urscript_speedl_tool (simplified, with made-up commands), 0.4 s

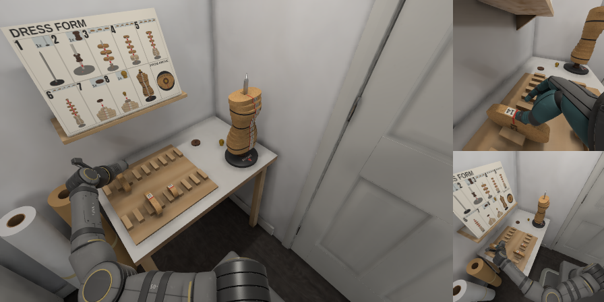R -417 607 562, -44 75 49, 74 0 67, 15, tips 13 20 105, 13 59 105, 5 37 62. Base. Camera 717, 0 67 74, 100 0 0

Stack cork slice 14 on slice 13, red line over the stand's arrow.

speedl(in_tool([-0.007, -0.001, 0.020, 0.00, 0.00, 0.00]), a=5)
rq_move(206)
set_thumb([0.000, 0.000, 0.000])
set_index([0.000, 0.000, 0.000])
set_middle([0.000, 0.000, 0.000])
set_base([0.000, 0.000, 0.000])
